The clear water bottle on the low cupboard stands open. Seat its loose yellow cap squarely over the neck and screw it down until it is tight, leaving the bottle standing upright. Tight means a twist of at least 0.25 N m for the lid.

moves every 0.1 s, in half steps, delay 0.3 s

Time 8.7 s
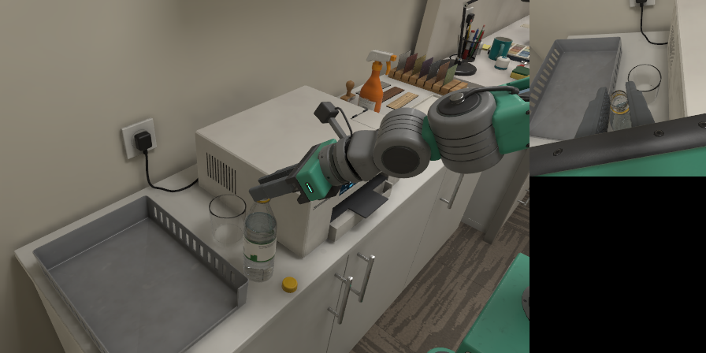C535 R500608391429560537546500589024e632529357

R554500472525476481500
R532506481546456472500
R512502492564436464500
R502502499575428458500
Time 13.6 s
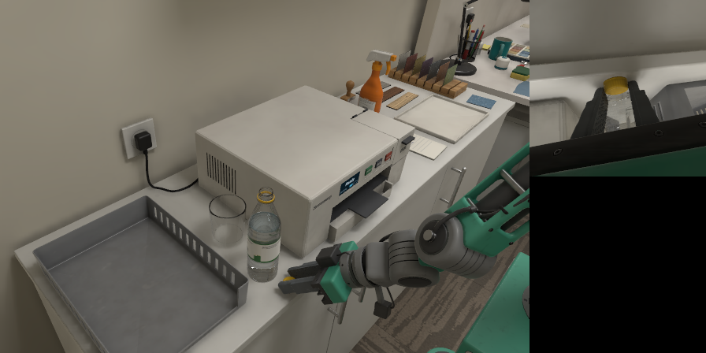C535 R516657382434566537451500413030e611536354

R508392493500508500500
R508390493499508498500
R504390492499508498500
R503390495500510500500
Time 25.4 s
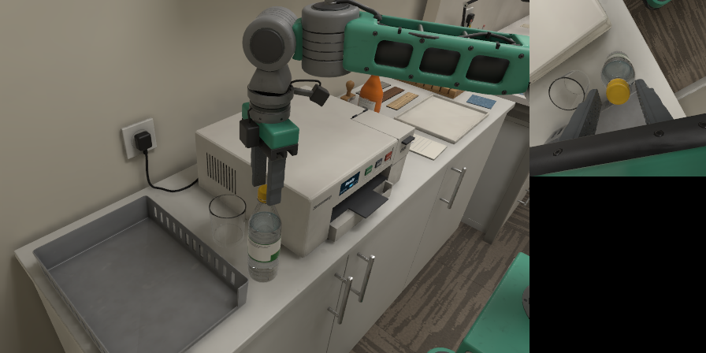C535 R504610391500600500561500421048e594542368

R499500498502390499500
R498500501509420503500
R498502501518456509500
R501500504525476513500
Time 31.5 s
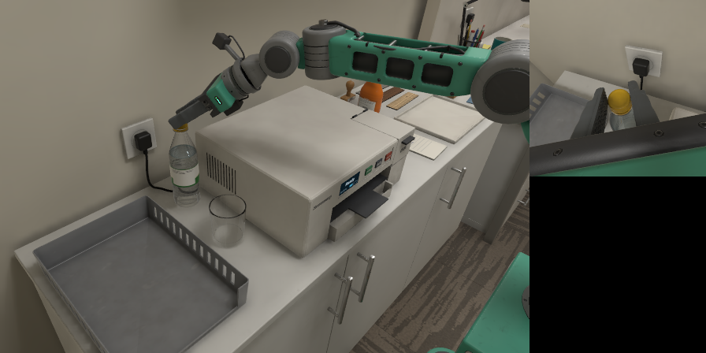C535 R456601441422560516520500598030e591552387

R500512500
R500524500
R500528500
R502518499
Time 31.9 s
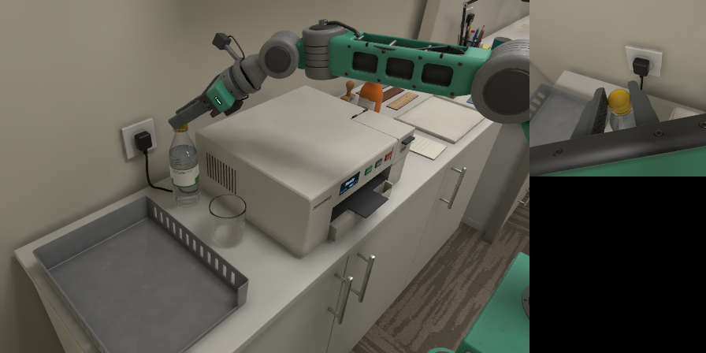C535 R456602441422560516520500598030e591553387

R502512499
R502508499
R500502500
hold
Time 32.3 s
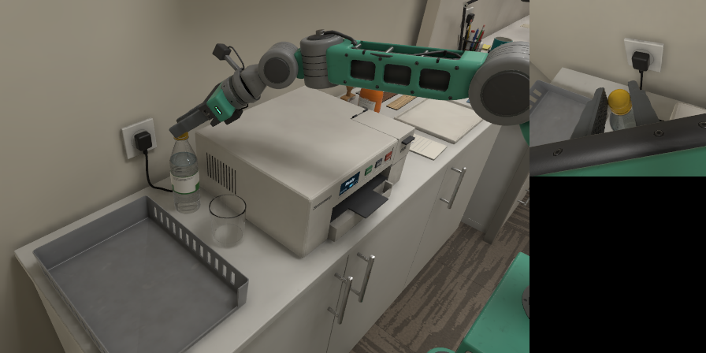C535 R456607441422560516520500598030e590553387

hold
R500502500500500500529
R504496499500500500537
R518480496500502500500
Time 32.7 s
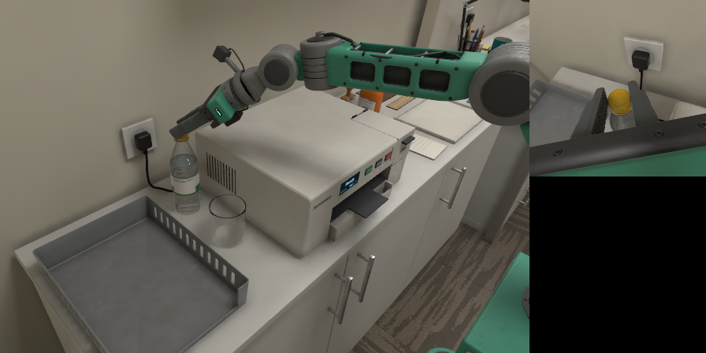C535 R456607440422560516520500598030e590553387

R537460492499506498540
R560444484499508498536
R577438477499510496500
R586436473499512496500
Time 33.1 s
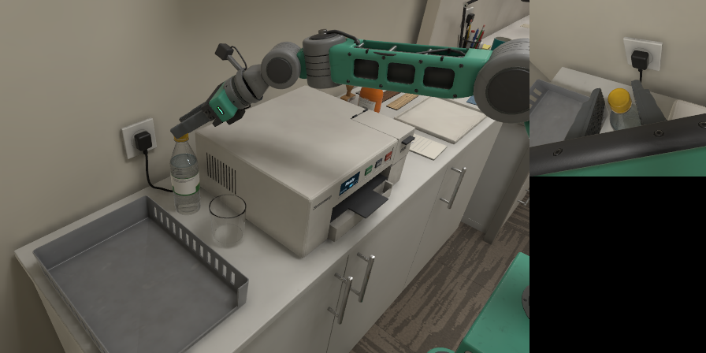C535 R459603440422560517522500598048e593549385

R587438471500514494500
R573454473500512494500
R556468479499508496500
R532484487
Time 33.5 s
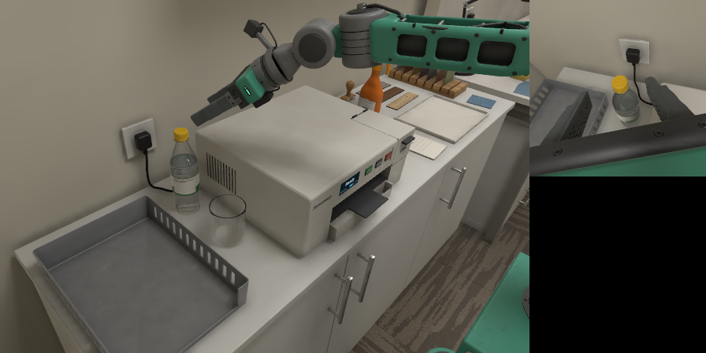C535 R476591435424561523529500596075e608537375

hold
hold
hold
hold
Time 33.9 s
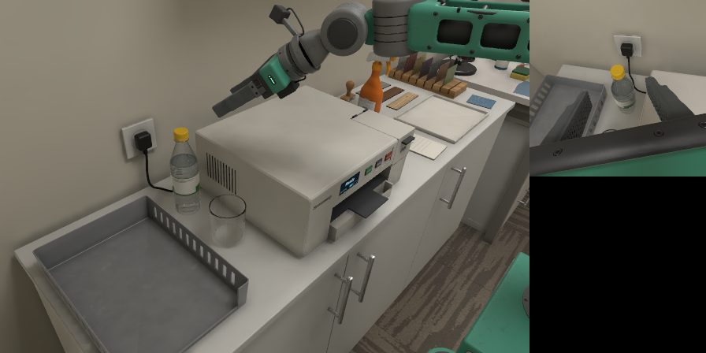C535 R483586432426562526533500594075e615533371

hold
hold
hold
hold
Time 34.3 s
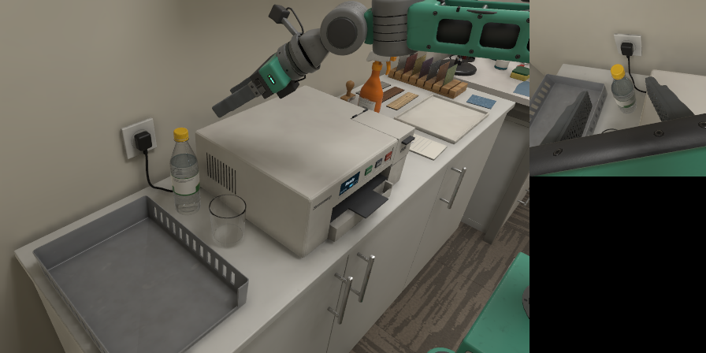C535 R483586432426563526533500594075e615533371

hold
hold
hold
hold
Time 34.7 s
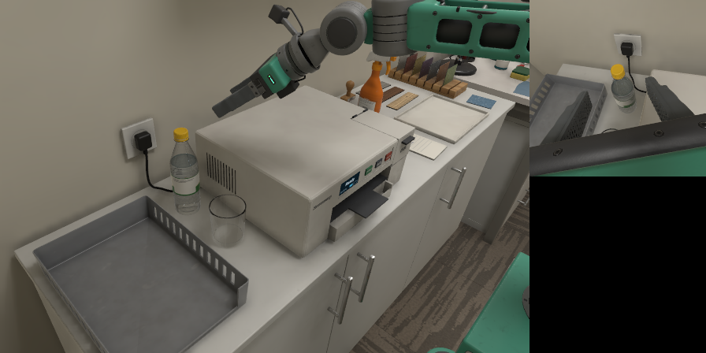C535 R483586432426563526533500594075e615533371

done
